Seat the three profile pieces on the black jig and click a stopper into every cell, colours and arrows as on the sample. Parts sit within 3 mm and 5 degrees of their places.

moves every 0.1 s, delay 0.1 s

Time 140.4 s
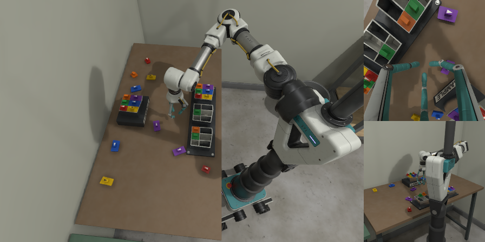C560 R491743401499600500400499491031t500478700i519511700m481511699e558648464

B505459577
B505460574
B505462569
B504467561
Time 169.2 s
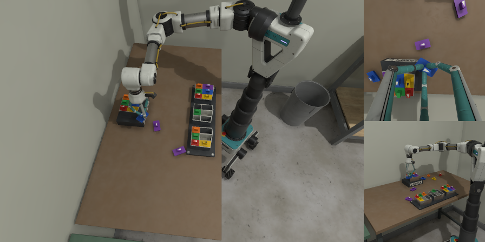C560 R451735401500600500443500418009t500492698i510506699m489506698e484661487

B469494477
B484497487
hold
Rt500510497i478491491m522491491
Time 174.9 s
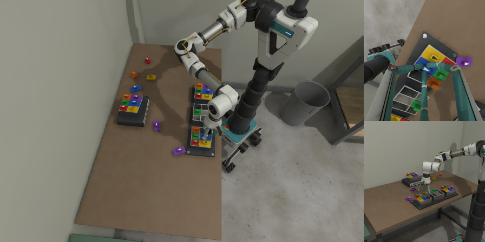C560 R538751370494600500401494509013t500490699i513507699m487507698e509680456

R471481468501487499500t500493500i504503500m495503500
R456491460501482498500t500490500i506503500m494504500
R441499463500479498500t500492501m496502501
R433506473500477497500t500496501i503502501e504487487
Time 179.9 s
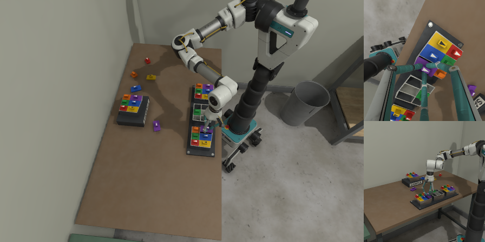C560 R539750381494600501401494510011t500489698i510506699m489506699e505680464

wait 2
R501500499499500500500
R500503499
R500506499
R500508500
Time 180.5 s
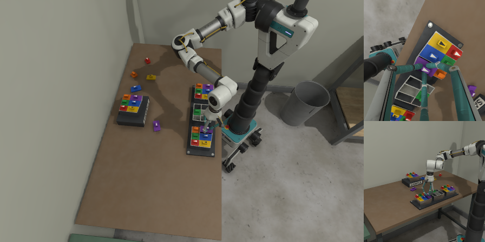C560 R539750381495600500401495510011t500489698i510506699m489506699e505680464

R501508500i478490490m521491491
R501508500
R501506500
R501505500
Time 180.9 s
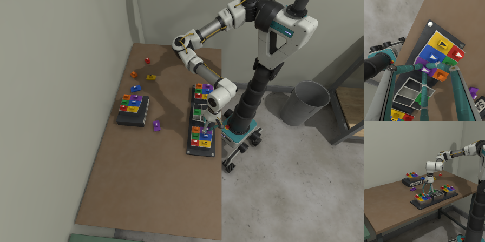C560 R538753381495600500401495510011t500489698i510506699m489507699e505682464

hold
hold
R501501500t500509497i484492494m516493494
R501498500t500503499i494497498m506498498
R501491500t500499500i501500500m499500500
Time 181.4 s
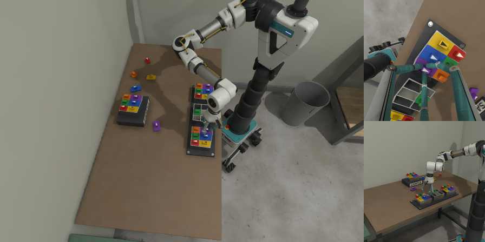C560 R538754381495600500401495510011t500489698i510506699m489507699e506682465

R499484500500498500500t500499500i501501500m499501500e495489501
R491476502500492500500t500498500i501501500m499501500
R479475505501484500500t500498500i501501500m499501500
R460482509501471499500t500495500i506503500m496503500
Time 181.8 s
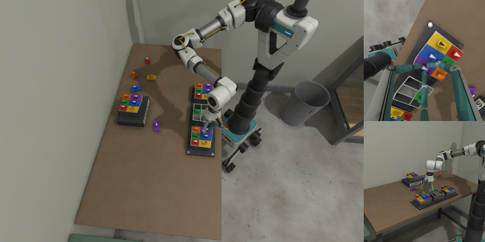C560 R537750381495600500400495507016t500486699i512507699m487508699e504679465

R445491513502459499500t500493501i507504500m495503500
R433496516502451498500m496502500
R429498516502448499500t500497500
R428499516502447498500t500498500m499500500e489480528
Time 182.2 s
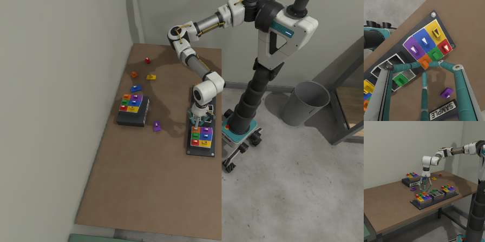C560 R517746385497600500410497458030t500479699i519511699m482511699e498671476

R428499516501446499500
R428501516501446499500
R429506517501446499500
R429517516501447499500
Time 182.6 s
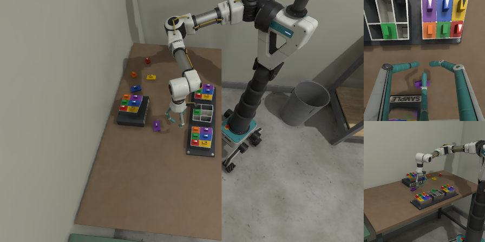C560 R495746390499600499446499416031t500478699i519511699m481511699e496666482

R432528515500449499500
R445537513500458500500e503510495
R460540510500468501500e504512491
R479536506500481501500e504512491
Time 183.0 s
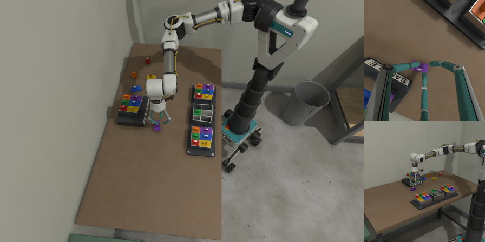C560 R469756396501600500508500400031t500478699i519511699m481511699e496668482

R491527502
R499515500
R502507500
hold
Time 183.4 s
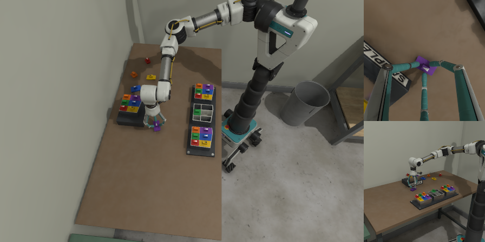C560 R465765397501600500520500402031t500478699i519511699m481511699e497671481

hold
hold
R502499500500500501500t500502500i498499500m502499500
R502500500t500504500i496498500m504498500
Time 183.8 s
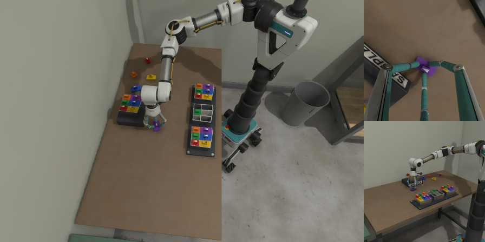C560 R465766397501600500519500402031t500478699i519511699m481511699e497671481

Ri496498500
Rt500504500i496497500m503498500
Rt500504500i496497500m503498500
Rt500504500i496498500m503498500
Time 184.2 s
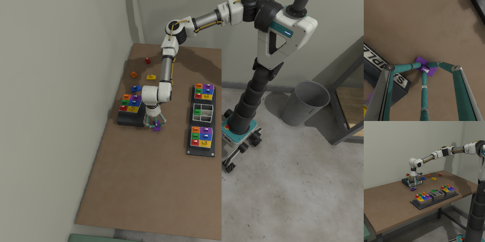C560 R465766397500600500519500402021t500483699i514508699m485508699e497671481

Rt500504500i496498500m503498500
Rt500504500i496498500m504498500
Rt500502499i496498498m503498499
R501497500t500507497i488493495m511494496
R502490501t500513495i481489492m518490492
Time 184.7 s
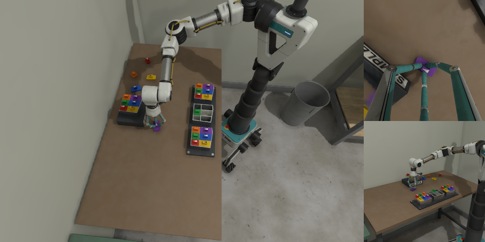C560 R465766397500600500519500402014t500487699i511506699m488507699e497671481

R505480502500499500500t500515494i480489491m520489491
R517466505500493500500t500514495
R532455510500485500500
R550450516500476499500
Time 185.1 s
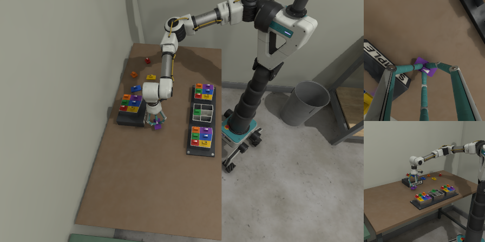C560 R468759398500600500524500403011t500489698i510506699m489506699e496669483

R562452520500470499500m520490492e494479537
R570464522500466498500e496483533
R572477522500465498500e498489528
R573490523500465497500e500497523
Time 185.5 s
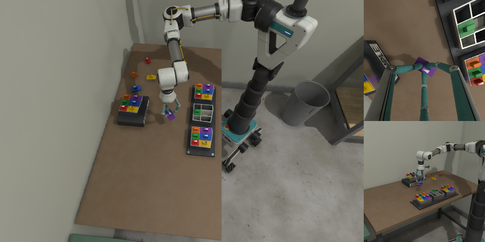C560 R488744405500600499556499417011t500489698i510506699m489506699e494662495

R573496523500465497500e501501519
R573499523500465497500e501502516
R573499522499465498500e501502512
R572499522499465498500e501503507
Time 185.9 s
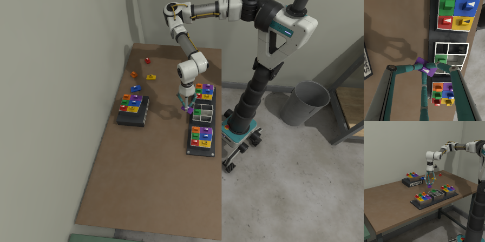C560 R513743413503600499585497448011t500489698i510506699m489506699e494661502

R569500521499466498500e501504503
R557505518499472498500t500512496i480490491m521490491
R542511513499480498500
R524516507500489499500
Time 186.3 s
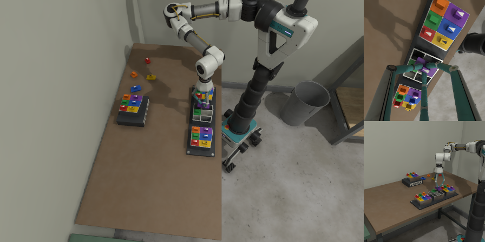C560 R537744420505600499599495486011t500489698i510505699m489506699e495664503

R511516503500495499500
R504512501
hold
hold
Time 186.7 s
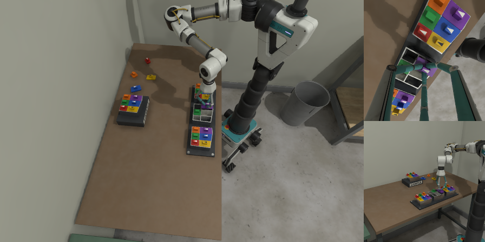C560 R540749421506600499599494490011t500489698i510505699m489506699e495667503

hold
R502502500
R503504501500500501500
R503507501t500511496i479491491m522491491
R502508500
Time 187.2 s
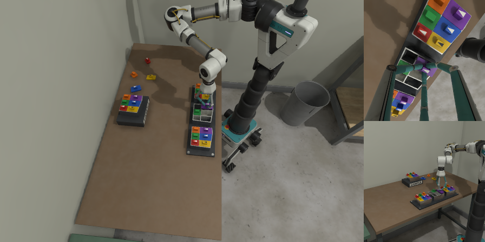C560 R540750421506600499599494490011t500489698i510505699m489506699e495667503

R502509500
R502508500
R502507500
R502506500
